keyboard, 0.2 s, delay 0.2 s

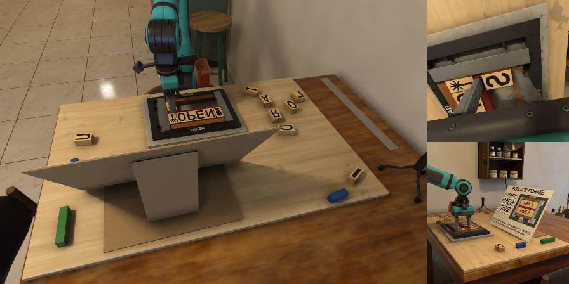R -120 536 699, 1 100 0, -25 0 97, 57. Camera 593, 2 71 70, 100 -3 0

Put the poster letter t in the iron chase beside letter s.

> d1 r6 z5
